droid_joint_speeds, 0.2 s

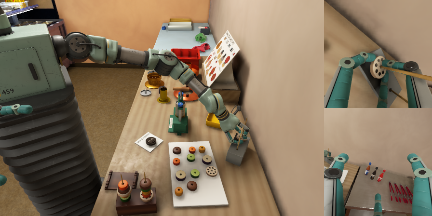R joints 47 20 -23 135 70 -83 140, 499 -10 506, 63 77 -7, 76 -63 -14, 142, tips 0 -82 147, 71 41 147, -71 41 147. L joints 29 73 -61 52 68 -27 -136, 417 802 71, 43 48 -76, 66 42 63, 31, tips 0 19 142, 27 2 142, -24 6 140. Torso joints 478. Base. Camera 886 129 764, -73 38 -57, 48 88 -2

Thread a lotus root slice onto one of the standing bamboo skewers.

[0.00, 0.01, 0.01, 0.00, 0.01, 0.00, 0.00, 0.00, 0.000, 0.000, 0.000, 0.000, 0.000, 0.000, 0.000, 0.000, 0.000, 0.07, 0.12, 0.03, 0.14, 0.06, -0.15, 0.02, 0.89, 0.000, 0.000, 0.000, 0.000, 0.000, 0.000, 0.000, 0.000, 0.000, 0.000, 0.000, 0.000, 0.00]
